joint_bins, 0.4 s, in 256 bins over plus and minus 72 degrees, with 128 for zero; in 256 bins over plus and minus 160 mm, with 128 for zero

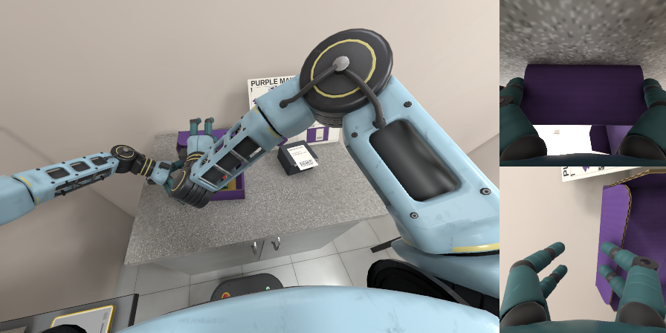R joints 115 -10 -124 103 -144 94 132, 532 52 240, 98 -10 -15, -15 2 -99, 47, tips 19 -31 131, 19 32 131, -19 32 131, -19 -31 131. L joints 82 48 -113 76 -29 55 -11, 499 155 36, -8 -76 -65, 100 -10 0, 112, tips 19 81 121, 19 -79 122, -19 -90 116, -19 95 112. Torso joints 748. Base. Camera 124 -11 571, 60 -10 -79, -16 -99 0

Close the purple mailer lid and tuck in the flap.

128 140 141 124 149 112 107 109 128 128 128 128 127 128 128 128 128 128 128 128 128 128 128 128 128 128 128 255 128 128 128 128 128 128 128 128 128 128 128 128 128 128 128 128
